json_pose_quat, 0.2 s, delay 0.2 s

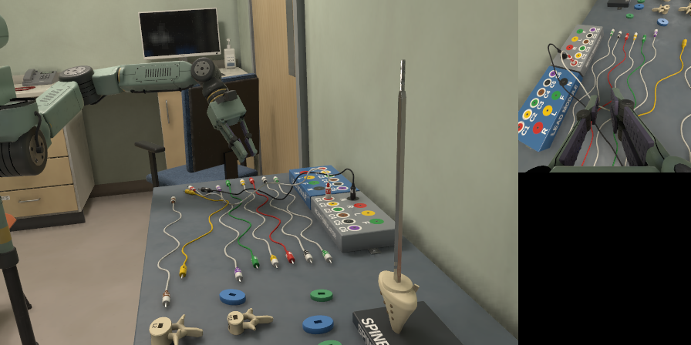R 744 101 907, 31 -57 -76, -93 -33 -14, 19. Base. Camera 608 -1082 1221, 13 94 -30, 99 -16 -6
{"arm": {"position": [0.744, 0.101, 0.907], "rotation": [0.143, 0.753, -0.560, 0.314], "gripper": 0.019}, "base": [0.000, 0.000, 0.000]}

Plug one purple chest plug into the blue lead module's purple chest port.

{"arm": {"position": [0.700, 0.165, 0.875], "rotation": [0.110, 0.741, -0.635, 0.187]}}
